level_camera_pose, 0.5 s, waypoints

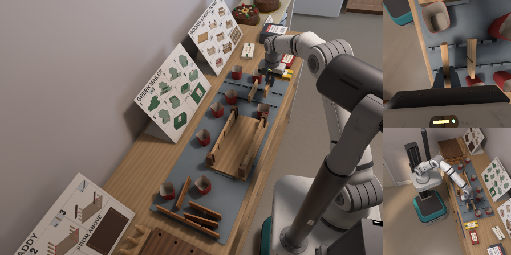R 241 915 927, -1 100 0, -87 -1 48, 12. Base. Camera 1033, -12 79 61, 99 15 0
R560729482499600500413499548012 B500500500

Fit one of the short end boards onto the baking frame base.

R547722466500600500463500593000
